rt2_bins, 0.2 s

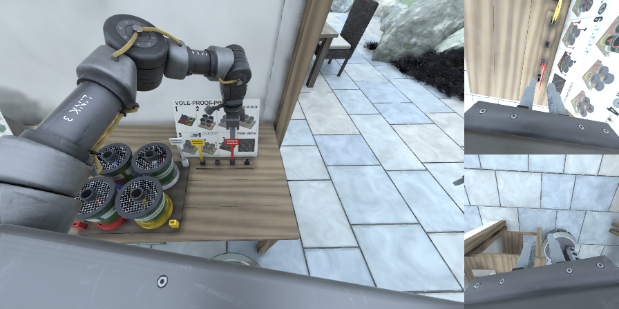R 411 -579 341, 0 0 -100, -91 -42 0, 26. L 609 79 247, 0 0 -100, 99 15 0, 24. Base. Camera 123 10 751, 60 9 -80, 14 -99 0

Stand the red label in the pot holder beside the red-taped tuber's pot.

0 128 128 128 128 128 128 196 128 128 119 128 128 128 199 128 128 128
